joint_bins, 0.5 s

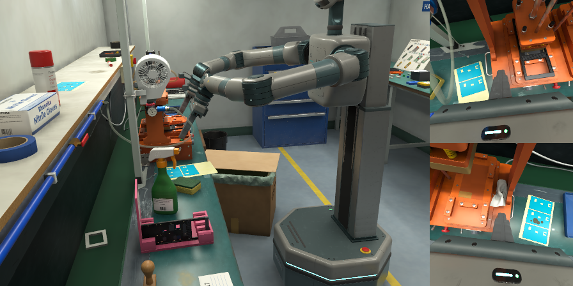R joints 79 47 -85 100 57 -71 57, 742 -288 106, 50 0 -87, 0 -100 0, 0. L joints 83 22 -91 94 54 -78 77, 740 56 107, 51 0 -86, 0 -100 0, 0. Torso joints 632. Base. Camera 784 1659 632, -11 -94 -33, -99 13 -3

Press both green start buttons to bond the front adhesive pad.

144 131 132 137 142 115 128 1 142 130 132 140 140 116 131 0 127 128 128 128
